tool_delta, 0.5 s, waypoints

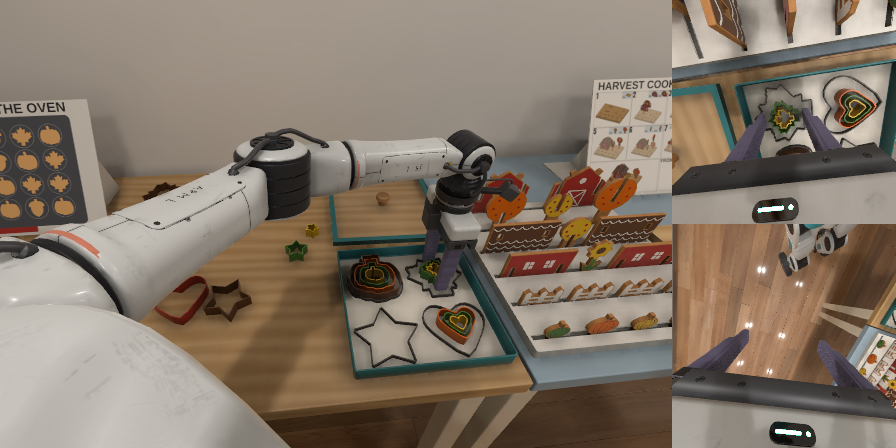R 431 204 -147, 0 100 0, -27 0 96, 128. L 200 503 455, 0 100 0, 10 0 -99, 67. Base. Head 40 40. Camera 527, 0 64 77, 100 0 0

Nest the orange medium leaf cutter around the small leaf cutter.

R500500500 L498500465500500500500 B500500500 E500500
